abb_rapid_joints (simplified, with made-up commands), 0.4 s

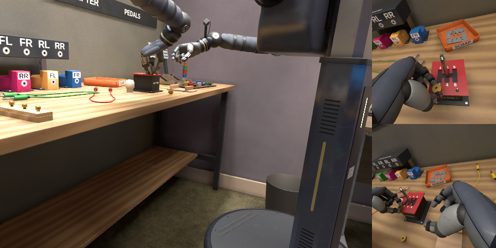R joints 64 33 -72 90 98 -35 33, 562 40 894, -33 75 -58, 91 41 1, 17, tips 15 24 125, 15 69 126, 6 43 74, -10 41 66, -21 39 59. L joints 87 51 -105 124 37 -85 135, 522 208 838, 25 -23 -94, -68 -74 0, 4, tips 16 -33 123, 16 -60 125, 7 -43 70, -10 -40 61, -21 -40 55. Torso joints 607. Base. Camera -369 846 882, 71 -67 -22, -67 -74 7
T_ROB_R: MoveAbsJ [63.8,33.2,-71.9,89.6,98.4,-34.9,32.5], v10, fine, tool0;
T_ROB_R: g_MoveTo 17.4;
T_ROB_R: Set_thumb [15.1,23.8,124.6];
T_ROB_R: Set_index [15.4,69.1,125.8];
T_ROB_R: Set_middle [6.3,43.4,74.1];
T_ROB_R: Set_ring [-9.8,40.7,65.8];
T_ROB_R: Set_little [-21.4,39.2,59.5];
T_ROB_L: MoveAbsJ [87.0,51.1,-104.8,123.8,37.5,-84.9,135.0], v10, fine, tool0;
T_ROB_L: g_MoveTo 3.8;
T_ROB_L: Set_thumb [15.9,-33.1,123.3];
T_ROB_L: Set_index [15.7,-60.4,124.6];
T_ROB_L: Set_middle [6.7,-43.4,69.8];
T_ROB_L: Set_ring [-10.1,-40.2,61.4];
T_ROB_L: Set_little [-21.2,-39.7,55.5];
Set_torso [607.3];
Set_base [0.0,0.0,0.0];

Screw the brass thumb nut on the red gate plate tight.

T_ROB_R: g_MoveTo 17.6;
T_ROB_R: Set_thumb [15.0,24.0,124.6];
T_ROB_R: Set_index [15.3,69.1,125.8];
T_ROB_R: Set_middle [6.2,43.7,74.5];
T_ROB_R: Set_ring [-9.9,40.8,65.5];
T_ROB_R: Set_little [-21.2,39.3,59.1];
T_ROB_L: MoveAbsJ [87.5,54.9,-105.3,124.5,36.2,-77.1,126.6], v40, fine, tool0;
T_ROB_L: g_MoveTo 0.0;
T_ROB_L: Set_thumb [20.5,-71.0,102.8];
T_ROB_L: Set_index [23.5,-23.2,102.4];
T_ROB_L: Set_middle [6.7,-43.4,65.5];
T_ROB_L: Set_ring [-10.0,-41.3,57.2];
T_ROB_L: Set_little [-21.1,-39.9,52.9];
